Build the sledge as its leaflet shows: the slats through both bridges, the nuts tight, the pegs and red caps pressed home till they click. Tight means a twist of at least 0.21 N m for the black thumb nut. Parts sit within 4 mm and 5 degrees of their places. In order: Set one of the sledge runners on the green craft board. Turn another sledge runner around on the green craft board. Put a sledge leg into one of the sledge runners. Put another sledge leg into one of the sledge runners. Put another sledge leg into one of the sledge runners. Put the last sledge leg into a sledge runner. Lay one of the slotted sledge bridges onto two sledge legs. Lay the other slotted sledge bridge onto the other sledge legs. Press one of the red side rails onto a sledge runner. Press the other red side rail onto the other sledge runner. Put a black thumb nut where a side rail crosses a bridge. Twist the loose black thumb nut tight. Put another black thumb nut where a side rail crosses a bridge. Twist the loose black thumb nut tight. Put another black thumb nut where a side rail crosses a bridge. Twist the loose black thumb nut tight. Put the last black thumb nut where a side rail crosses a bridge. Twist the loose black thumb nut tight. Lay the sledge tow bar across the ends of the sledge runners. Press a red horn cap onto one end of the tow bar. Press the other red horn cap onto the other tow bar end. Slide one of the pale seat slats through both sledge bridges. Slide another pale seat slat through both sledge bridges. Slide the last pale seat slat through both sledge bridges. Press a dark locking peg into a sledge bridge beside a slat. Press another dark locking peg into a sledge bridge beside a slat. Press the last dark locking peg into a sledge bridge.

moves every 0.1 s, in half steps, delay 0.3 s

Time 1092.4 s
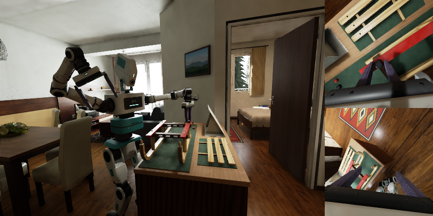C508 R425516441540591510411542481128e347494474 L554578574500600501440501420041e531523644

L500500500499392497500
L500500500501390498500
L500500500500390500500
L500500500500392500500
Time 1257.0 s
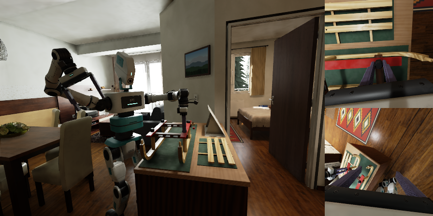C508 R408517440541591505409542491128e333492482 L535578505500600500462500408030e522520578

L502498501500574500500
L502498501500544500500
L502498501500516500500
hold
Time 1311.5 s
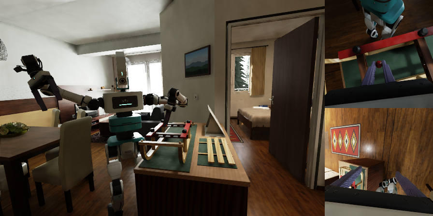C508 R349517453540591488414542529128e296492521 L500574531471595512536499593025e545535589

L442496406497480501500
L444498406498480499500
L443498404498480499500
L443498404497480501500
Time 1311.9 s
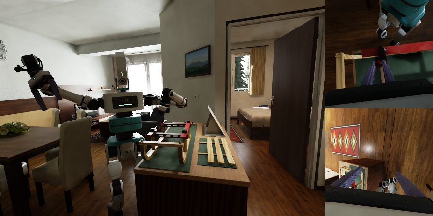C508 R349516453540591488414541528128e296492521 L487573510470595508523499597025e539534568

L444496405497480501500
L449498410497482501500
L459500430497486501500
L475500454498490499500
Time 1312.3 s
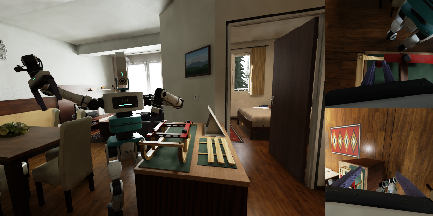C508 R349517453540591488414541529128e296492521 L474572490469595504508499600025e528532550

L489500475
L495500488497498501500
hold
hold
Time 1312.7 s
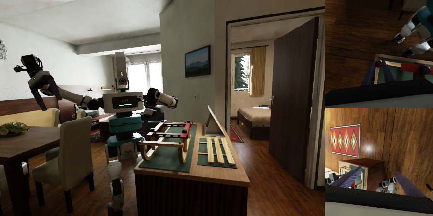C508 R348517453540591488414542529128e296492521 L464572474469595500498499600025e516530539

hold
hold
hold
L498510499
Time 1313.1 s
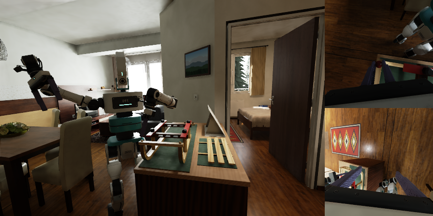C508 R349517453540591488414542528128e296492521 L464572473468595499497500600025e516530539

L498520499501500498500
L497522501
L497518501
L500516500
L500514500
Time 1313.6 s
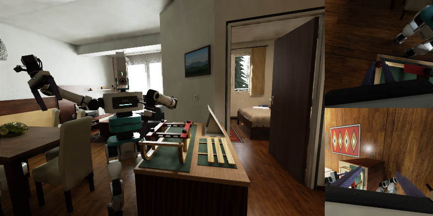C508 R349517453540591488414542529128e296492521 L463575473469595499497500600025e516531539

L500508500
hold
hold
L499510502
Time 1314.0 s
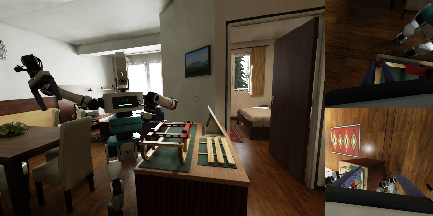C508 R349517453540591488414542529128e296492521 L463577473469595499497500600025e516532539

L499516502
L501518503
L501516503
hold
hold
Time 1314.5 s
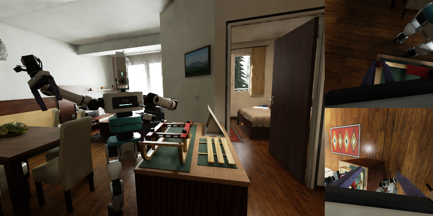C508 R349517453540591488414542529128e296492521 L463579473469595499497500600025e516533539

hold
L501510503
L499504502
L500500500
L500496500
L500494500
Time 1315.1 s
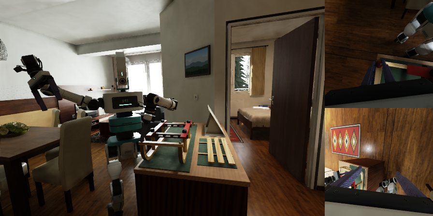C508 R348517453540591488414542528128e296492521 L463580473469595498497501600025e516534539

hold
hold
L500500500
hold
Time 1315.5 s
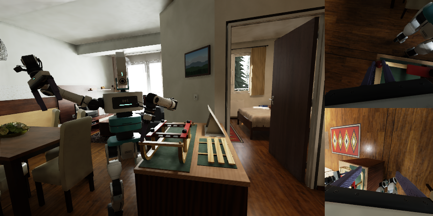C508 R349517453540591488414542529128e296492521 L463580473469595499497500600025e516533539

hold
hold
L500500500500500500513
hold
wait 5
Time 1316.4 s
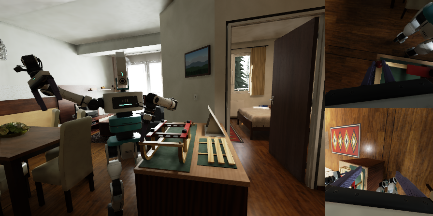C508 R349517453540591488414542528128e296492521 L463579473469595499497500600028e516533539

hold
L501474503
L503448509
L512450527500502500500
L524466550500504500503
L538482571500504500500
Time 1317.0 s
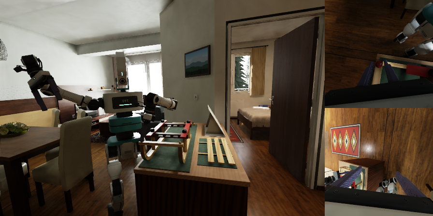C508 R349517453540591488414542529128e296492521 L463577473469595499497500600038e516532539

L545494588502506501504
L547500595502508501500
L547502597502508501503
L547502597502508501500
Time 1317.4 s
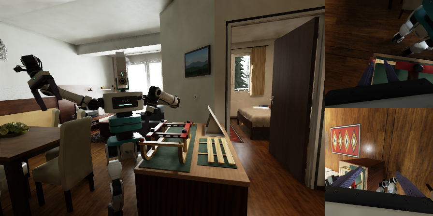C508 R349517453540591488414542528128e296492521 L468569483470595499499501600040e524530545

L549502597502508501500
L549504597502508501500
L547506597502508501500
L547508595502508501500
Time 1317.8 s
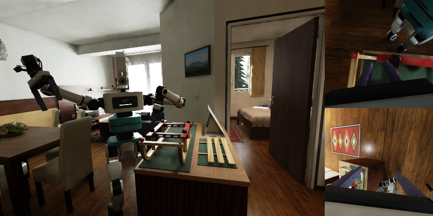C508 R349517453540591488414542528128e296492521 L479569504469595500504501600045e537533563

L547508595504508501500
L547508597504508501500
L547510597502508501500
L549510596502508501500
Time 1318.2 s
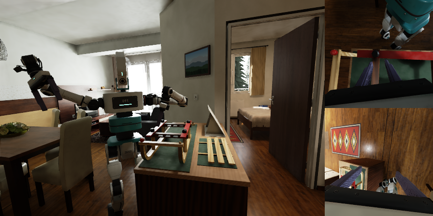C508 R349517453540591488414542528128e296492521 L489570525469595502510501600045e545533585

L549508596502508501500
L547508595503508499500
L547508595503508499500
L547508595502508501500
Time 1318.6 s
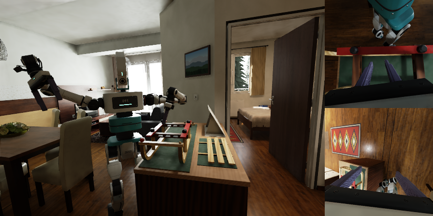C508 R349516453540591488414542528128e296492521 L500572546469595504515501599045e546530611

L547510595500508500500e440462603
L547510595500508500500e435470591
L547508595501508498500e433474577
L547508595503508499500e434478567
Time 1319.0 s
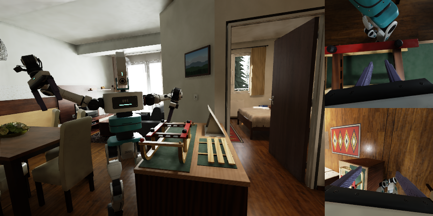C508 R349517453540591488414542528128e296492521 L511574567469595506521500598045e537521637

L545508588502506501500e441484553
L527506555
L509502518503502499500
hold
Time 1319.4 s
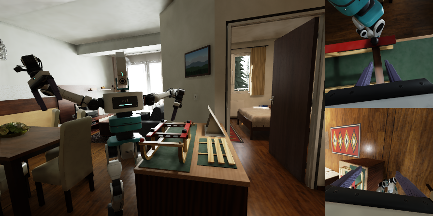C508 R348517453540591488414542529128e297493521 L522576591470595508527501596045e519514659

hold
hold
hold
L521510538500504500500
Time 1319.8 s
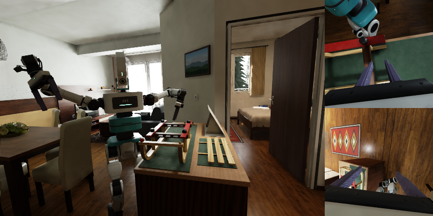C508 R349517453540591488414542529128e297492521 L525577595470595509528500596045e517514660

L540522578498506499500
L545528594498506499500
L546530592500506500500e460504527
L547532591503508499500
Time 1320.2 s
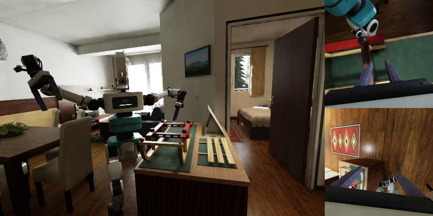C508 R349517452540591488414542529128e297492521 L527578599470595510529500596045e516513661

L547534591501508498500
L547532591501506498500
L547532591501506498500
L547534591503508499500e494510504
